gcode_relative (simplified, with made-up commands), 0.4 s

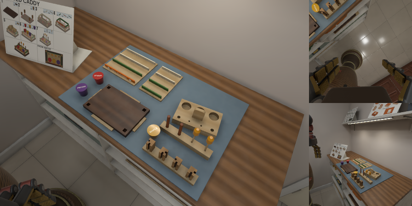R 436 -237 315, 0 0 -100, 0 -100 0, 132. Base. Camera 589 -284 695, 22 57 -79, 94 -33 3

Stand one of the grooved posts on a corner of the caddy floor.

G91 G1 X2.7 Y-0.9 Z-1.3
M100 (base) 46.2 -9.3 2.6
